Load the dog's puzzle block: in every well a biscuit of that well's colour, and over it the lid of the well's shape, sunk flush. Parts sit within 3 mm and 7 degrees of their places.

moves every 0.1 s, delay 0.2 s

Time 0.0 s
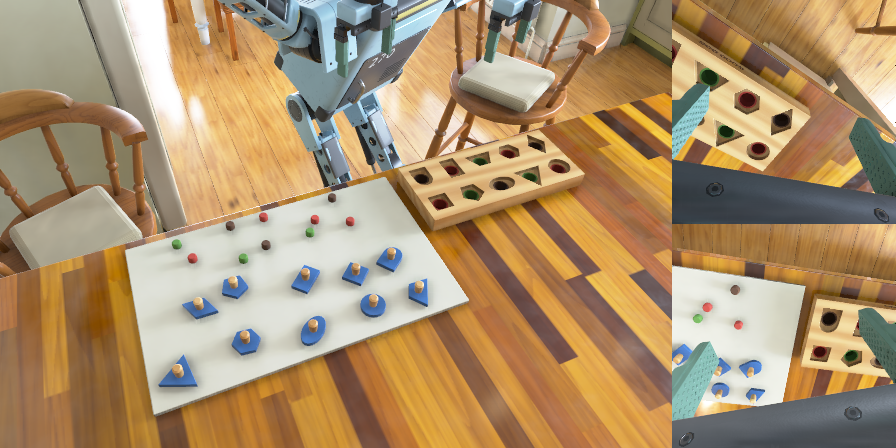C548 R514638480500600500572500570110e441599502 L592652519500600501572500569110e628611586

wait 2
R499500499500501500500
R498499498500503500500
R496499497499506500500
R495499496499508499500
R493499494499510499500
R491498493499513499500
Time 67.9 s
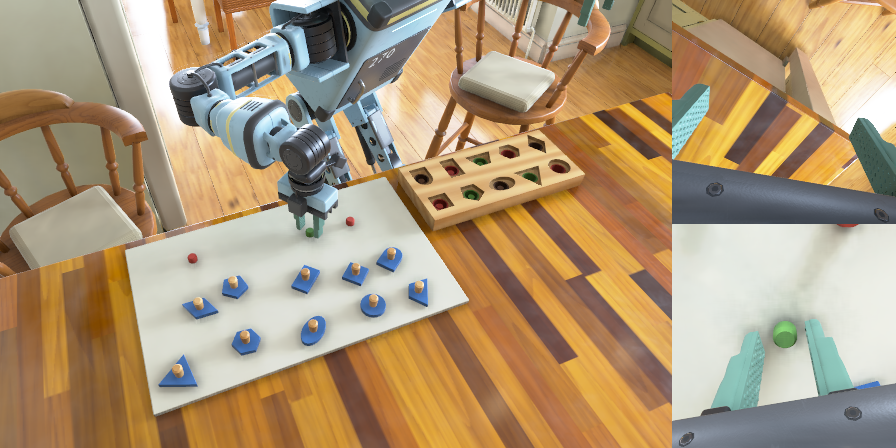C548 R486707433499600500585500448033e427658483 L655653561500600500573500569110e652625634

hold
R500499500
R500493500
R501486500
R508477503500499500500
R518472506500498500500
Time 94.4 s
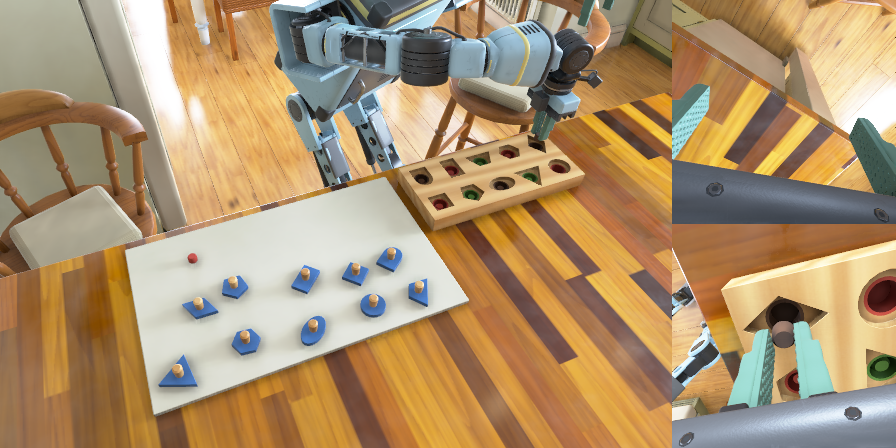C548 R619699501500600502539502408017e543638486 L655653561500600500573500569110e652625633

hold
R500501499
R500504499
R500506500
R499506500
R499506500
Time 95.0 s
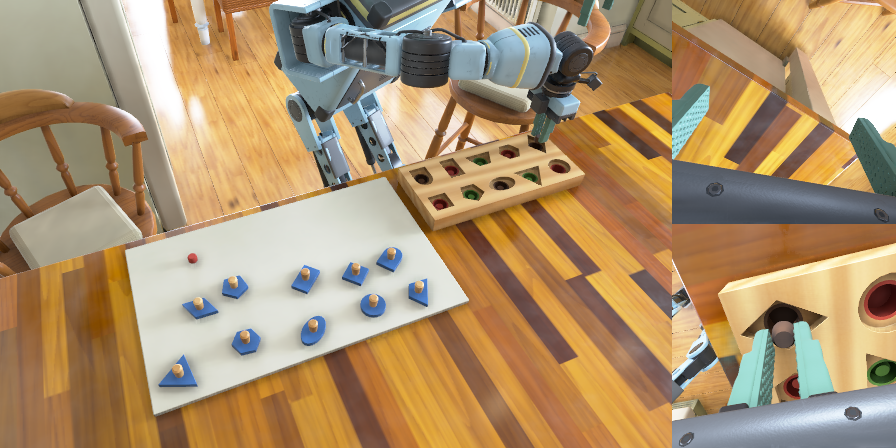C548 R620700501500600502539501408017e543639486 L655653561500600500572500569110e653625634

R500506500
R500506500499500500500
R500505500
R500505500
R500506500
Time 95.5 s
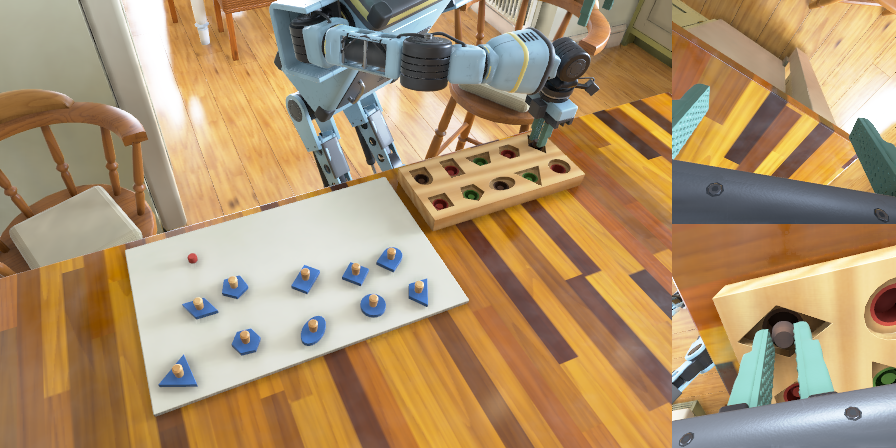C548 R619703501500600501539501408017e543640486 L655653561500600500572500569110e653625634

R500506500
R500504500
R500503500
R500502500
R500501500500500500503
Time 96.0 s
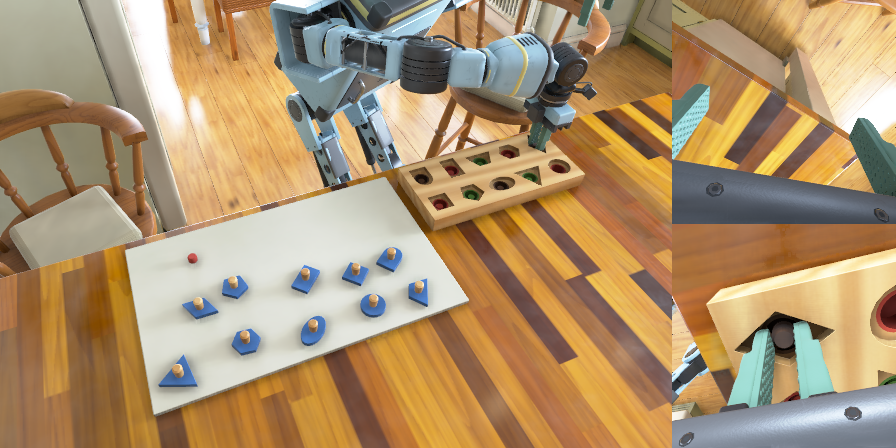C548 R619706501500600501539501408017e544642485 L655653561500600500572500569110e653625634

hold
hold
hold
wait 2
R500501500500500500497
hold
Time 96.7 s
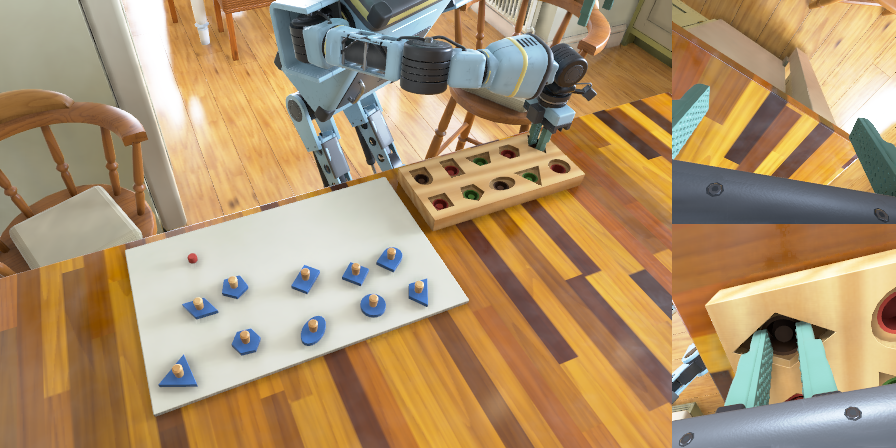C548 R619706501500600501539501408020e544642485 L655653561500600500572500569110e653625634

R500498500
R500488500
R496480497500500500516
R482479487
R468484477
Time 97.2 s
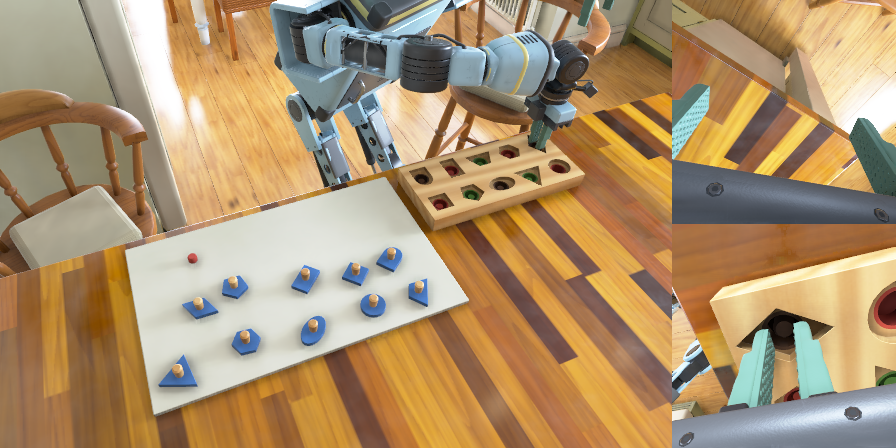C548 R619702501500600501539501408023e543640485 L655653561500600500572500569110e653625634

R459490470e459488472
R456496469e457492473
R455500469501500501500e456497475
R455501469
R455500468
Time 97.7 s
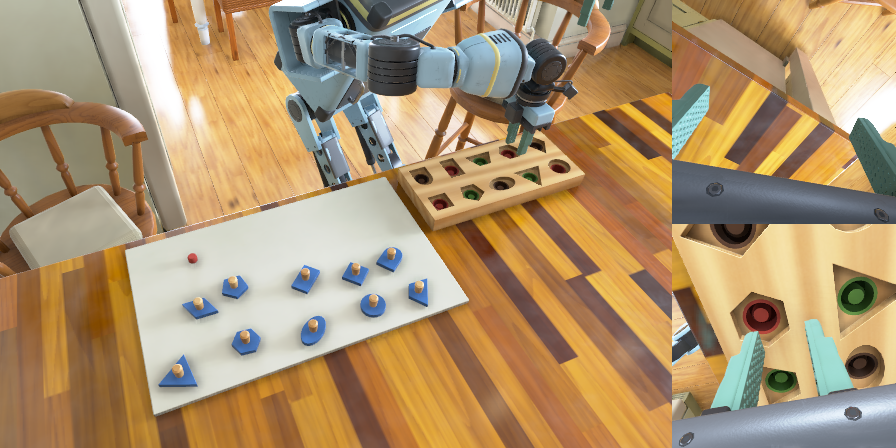C548 R598697485500600501539501408033e521635471 L655653561500600500572500569110e652625634

R455500468
R456500468
R456500468e455502491
R456500468e456502494
R456500468e456505496
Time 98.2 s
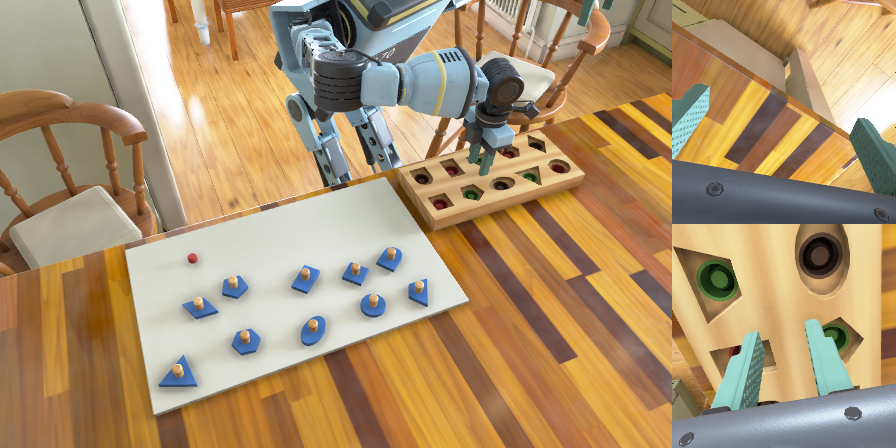C548 R573697467500600501539501408033e496636463 L655653561500600500572500569110e653625634

R455501468e457507498
R455501469e459509500
R456500469e462509502
R456500468e464509504
R456500468e466507506
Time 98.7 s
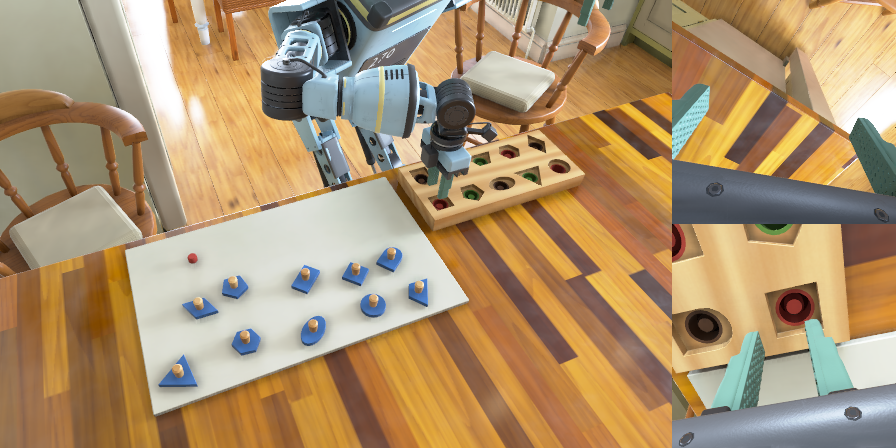C548 R549697450500600501539501408033e472640462 L655653561500600500573500569110e652625634

R456501468
R456500468
R456500468
R456500468
R456500468500499500500
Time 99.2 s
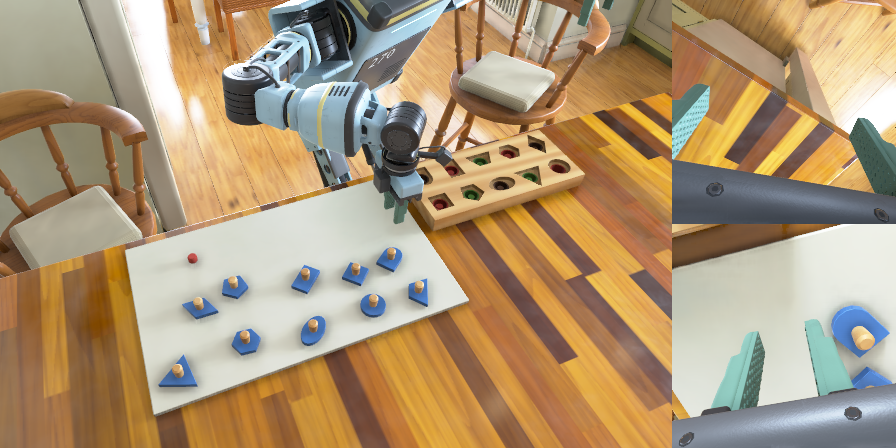C548 R527697434500600501539501408033e458644465 L655653561500600500572500569110e652625633

R456500468e484503507
R456501468
R456500468
R457501469
R462501472
